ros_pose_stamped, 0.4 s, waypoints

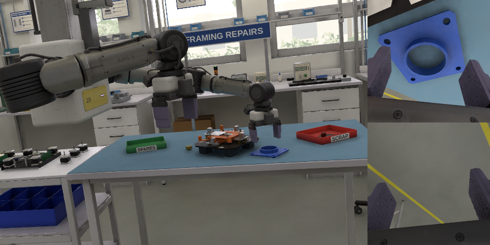R 470 -400 257, 0 0 -100, 47 88 0, 94. L 675 167 61, 0 0 -100, 88 47 0, 88. Base. Camera 679 -1313 412, -20 96 -18, 98 19 -12
right_pose: {position: {x: 0.4702, y: -0.4002, z: 0.2574}, orientation: {x: 0.243, y: 0.970, z: 0.002, w: 0.000}}
right_gripper: {position: 0.0940}
left_pose: {position: {x: 0.6747, y: 0.1672, z: 0.0608}, orientation: {x: 0.514, y: 0.858, z: -0.001, w: 0.001}}
left_gripper: {position: 0.0876}
base: {forward: 0.0000, left: 0.0000, turn_left: 0.000}

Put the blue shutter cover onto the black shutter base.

right_pose: {position: {x: 0.4700, y: -0.4003, z: 0.2570}, orientation: {x: 0.243, y: 0.970, z: 0.002, w: 0.000}}
left_pose: {position: {x: 0.6838, y: 0.1510, z: 0.0313}, orientation: {x: 0.514, y: 0.858, z: -0.001, w: 0.002}}
base: {forward: 0.0001, left: 0.0001, turn_left: 0.000}
